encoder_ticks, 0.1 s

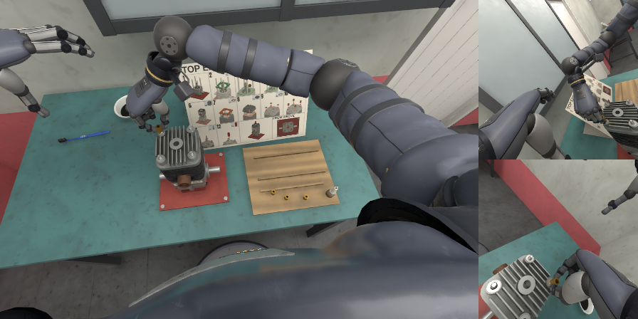R joints 65 13 -70 86 83 -71 -32, 480 88 266, 0 -3 -100, -12 99 -3, 2, tips 15 34 124, 16 58 125, 6 44 66, -10 41 59, -22 40 54. L joints 43 66 -30 114 105 -54 -26, 500 202 423, 21 -37 -91, -45 79 -42, 96, tips 15 23 117, 21 -116 117, 4 -117 119, -12 -118 115, -28 -114 94. Torso joints 769. Base. Head -16 63. Camera 111 -17 732, 43 -12 -89, -27 -96 0
2788,2195,1257,3030,2988,1239,1684,2,15,34,124,16,58,125,6,44,66,-10,41,59,-22,40,54,2536,2795,1711,3351,3240,1432,1747,96,15,23,117,21,-116,117,4,-117,119,-12,-118,115,-28,-114,94,769,0,0,2048,1867,2766

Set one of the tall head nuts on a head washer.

2786,2195,1257,3030,2987,1240,1684,0,15,35,124,16,58,126,6,44,66,-10,41,60,-21,40,54,2536,2795,1711,3350,3241,1432,1747,96,16,23,117,21,-116,117,4,-117,119,-12,-118,115,-29,-115,95,769,0,0,2048,1867,2766
